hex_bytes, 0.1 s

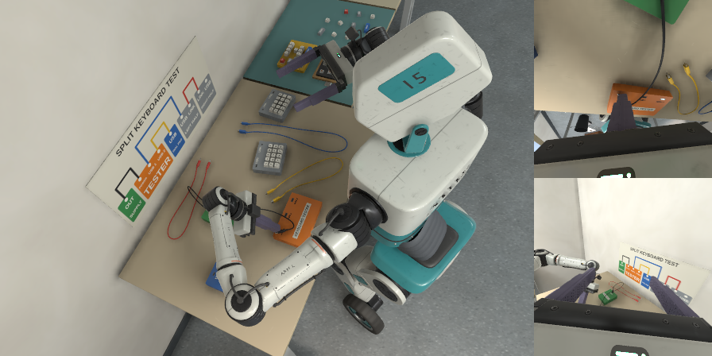R -54 814 726, -92 20 -33, -32 5 94, 128. L -141 1166 468, 53 85 -1, 2 0 100, 0. Base. Camera 2017, -12 87 48, 99 14 0

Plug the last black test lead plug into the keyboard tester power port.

8008008008008008000007E98007E77FA8017F3BBF800800800
